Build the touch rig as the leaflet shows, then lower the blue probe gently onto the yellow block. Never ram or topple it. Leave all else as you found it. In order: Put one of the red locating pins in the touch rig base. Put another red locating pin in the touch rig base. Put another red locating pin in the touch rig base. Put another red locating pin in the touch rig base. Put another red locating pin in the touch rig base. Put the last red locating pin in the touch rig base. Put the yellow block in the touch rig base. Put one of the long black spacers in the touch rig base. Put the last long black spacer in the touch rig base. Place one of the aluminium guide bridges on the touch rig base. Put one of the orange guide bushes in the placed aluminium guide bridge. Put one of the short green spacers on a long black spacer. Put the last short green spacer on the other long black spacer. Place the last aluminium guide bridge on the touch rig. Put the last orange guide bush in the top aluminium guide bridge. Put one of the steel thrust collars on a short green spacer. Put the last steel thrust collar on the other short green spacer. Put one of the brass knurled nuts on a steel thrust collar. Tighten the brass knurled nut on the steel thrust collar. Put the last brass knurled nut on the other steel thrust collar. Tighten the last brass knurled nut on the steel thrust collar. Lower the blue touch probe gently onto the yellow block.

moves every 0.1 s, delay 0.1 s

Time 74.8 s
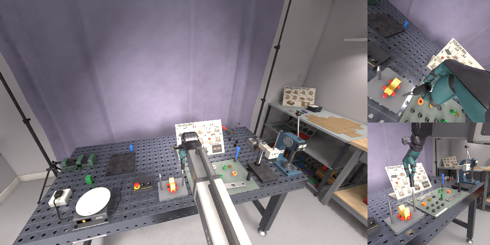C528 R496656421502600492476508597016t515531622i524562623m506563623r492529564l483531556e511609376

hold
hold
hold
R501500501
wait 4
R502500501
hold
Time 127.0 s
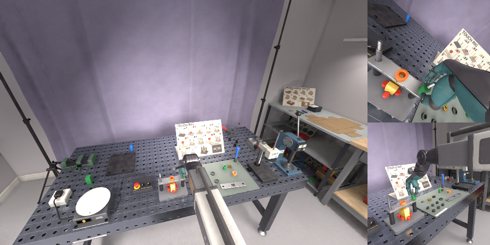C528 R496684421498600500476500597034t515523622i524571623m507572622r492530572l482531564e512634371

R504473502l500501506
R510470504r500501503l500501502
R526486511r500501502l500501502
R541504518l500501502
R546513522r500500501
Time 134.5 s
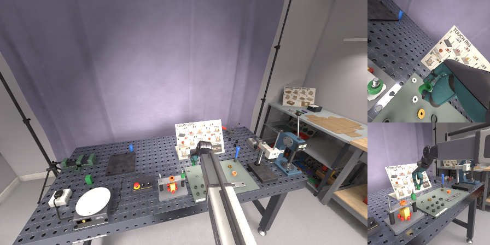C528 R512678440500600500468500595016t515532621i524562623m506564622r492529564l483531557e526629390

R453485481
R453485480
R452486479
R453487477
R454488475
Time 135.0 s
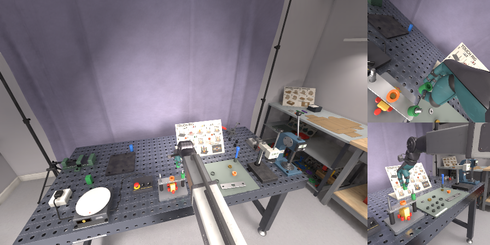C528 R486670429500600500468500595016t514532621i524562623m506564622r492529564l483531557e504622380

R459492475
R463494475
R473497478
R484500483
R494501491
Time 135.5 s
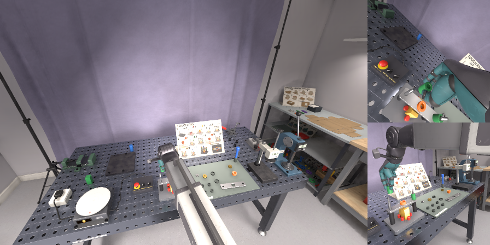C528 R464666415500600500468500595016t514532621i524562623m506564622r492529564l483531557e487618367

R499501498500500500500t501513496i499493498
R501500501t501510497i499494499m500494498
hold
hold
hold
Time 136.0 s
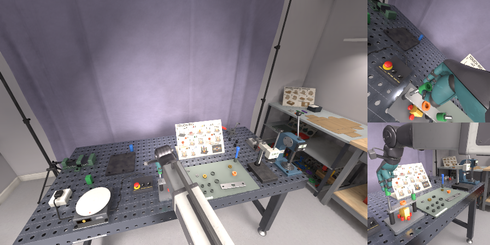C528 R462666412500600500468500595017t514531622i524562623m506564623r492529564l483531557e485619365

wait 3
R502500501
hold
R502500501
hold
hold
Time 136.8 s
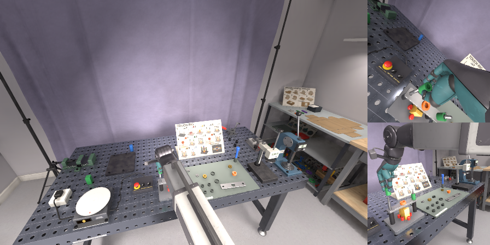C528 R462666413500600500468500595017t514531622i524562623m506564623r492529564l483531557e485619365

R500501501501500500500
R499503501
R498504501501500501500
R498504501502500501500
R499504500
R501505500
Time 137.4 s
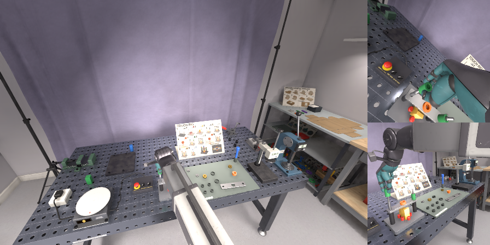C528 R461668413500600502468498595017t514531622i524561623m506564623r492529564l483531557e485621364

R501509501
R501513501
R501516501
R501517501
R501522501
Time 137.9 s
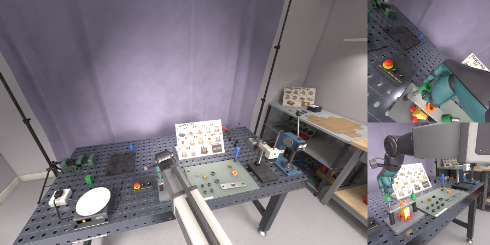C528 R461675413499600502468497595017t514531622i524561623m506564623r492529564l483531557e485627364

R501526500
R501523500
R501515501t502512496m500494497
R501507501t502513495m500493497
hold
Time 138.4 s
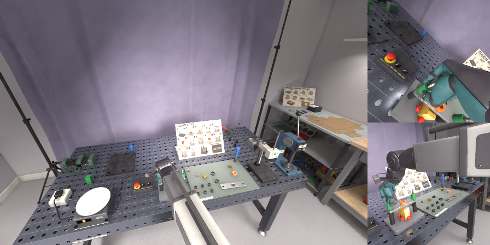C528 R461685413500600502468498595017t514531622i524561623m506564622r492529564l483531557e485635364

Rt502515495i499493498m500493497
R501501501t502511497i499495499m500494498
Rt502512497
Rt502514496i498494499m500493498
Rt501511497i499495499m500494498
Rt500504499i500498500m500498499r500500499
R501500501t500499500i501500500m500501500r500500501l500500501
Ri500501500r499500500l499500500
Rt500499500i500501500m500501500r500500499l500500499
Ri500502500m500501500r500500499l501500500
Rt500497500i500504500m500503500l501500500
Rt500493499i500512500m500507500r500500503l500499504
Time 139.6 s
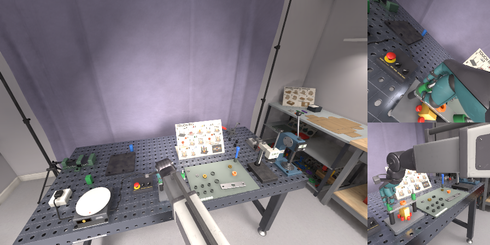C528 R461685413500600502468497595021t514529622i524563623m506565623r492529564l483531556e485635364

Rt501499500i500503500m500501500l500500506
R501499500t501497500i500505500m500503500r499501509l500499507
R501497500t501496500i500504499m500505500l500501506
R501490501t500492500i500508499m500510500r499501506
R502482501t500491500i500509499m500510500r500502504l500501503
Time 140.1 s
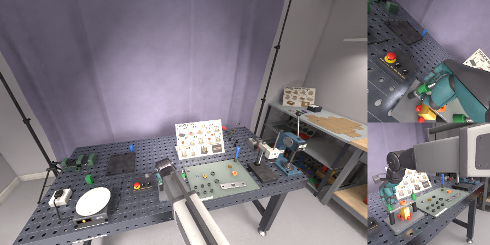C528 R461684413499600503468497595035t515523622i524573623m506572623r492530573l482531564e485635364

R504471502i500506500m500506500r500501503l500501502
R509465505r500501503l500501506
R525472511499501500500
R541485515499503500500
R549496515499504500500
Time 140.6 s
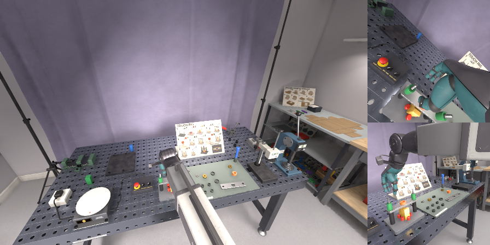C528 R471670417500600502470498595050t515515622i524580623m506580623r491531578l482532570e493622367

R551505512499504500500
R551510509500503500500
R552512508500503500500
R550514507500504499500
R550516507500504499500
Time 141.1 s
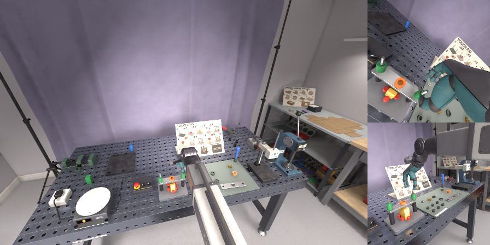C528 R499675421499600501477499597050t515515622i524580623m506580623r491531578l482532570e514626370

R549517506499503500500
R549518505499503500500
R549518505500504499500
R550518504500504499500
R549520503499503499500
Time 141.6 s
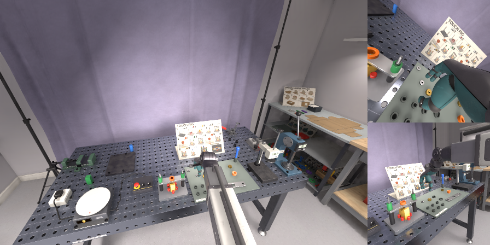C528 R523683424499600501482499598050t515515622i524580623m506580623r491531578l482532570e531632372

R548520503
R548520503500501500500
R548520503
R547520502
R548520501
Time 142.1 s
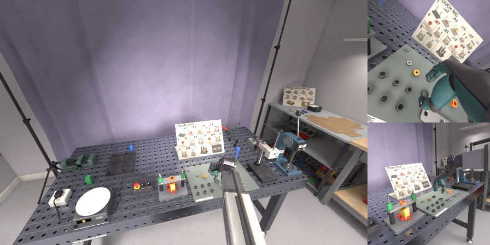C528 R552696425499600500485500599050t515515622i524580623m506580623r491531578l482532570e557643374

R548520500
R546520500
R544518499
R539516497
R530511496
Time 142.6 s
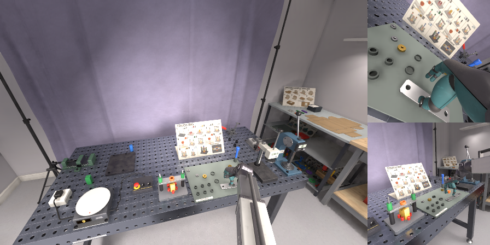C528 R577706424499600500485500599050t515515622i524580623m506580623r491531578l482532570e578652374

R520506496
R510503498
R503501500
hold
hold
hold
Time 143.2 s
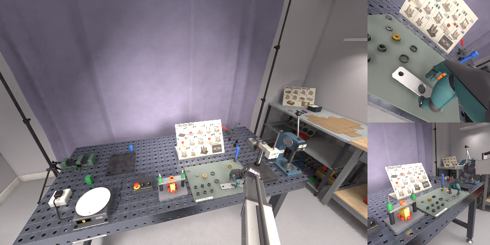C528 R583708423500600500485500599050t515515622i524580623m506580623r491531578l482532570e582654373

hold
hold
R499500500
R498500500
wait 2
R500502501
R500507500t500503500i500496500m500497500
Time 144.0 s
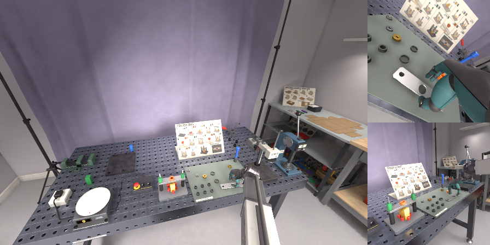C528 R583708423500600500485500599050t515515622i524580623m506580623r491531578l482532570e582653373

R499511500t500504500i500495500m500496500
R499511500500499500500i500495500m500496500
R500510501i500495500m500496500
Ri500495500m500496500
R500502500t500501500i500495500m500496500
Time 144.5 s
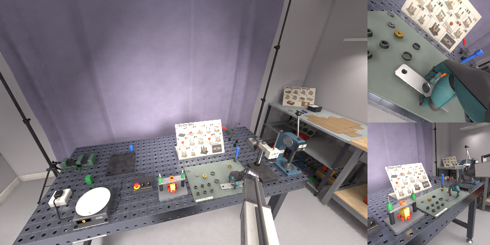C528 R582713423500600500484500599041t515519622i524575623m506576623r491531578l482532570e582658373

Rt500503500i500495500m500496500
Rt500504500i500499500m500495500
Rt500504500
Rt500499500m500495500
Rm500494500
hold
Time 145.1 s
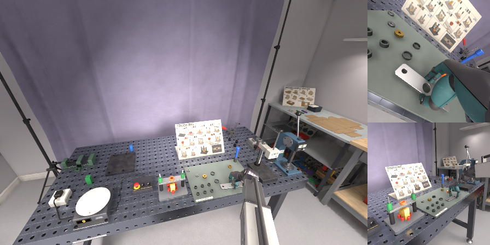C528 R582713423500600501484499599037t515520622i524572623m506572623r491531578l482532570e582658373

Rm500493499
R500502500m500493499
Rm500495499
Rt500508499i499495499m500494498r500500498l500500499
Rt501516497i499491499m500491497r500499496l501499497
R500498500t502521495i498489498m500488496l502499496
R500493500m500488496r500499496l502499496
R498489500t502521494i499489498m500487496r500499496l502500496
R494486499r500499496l501499496
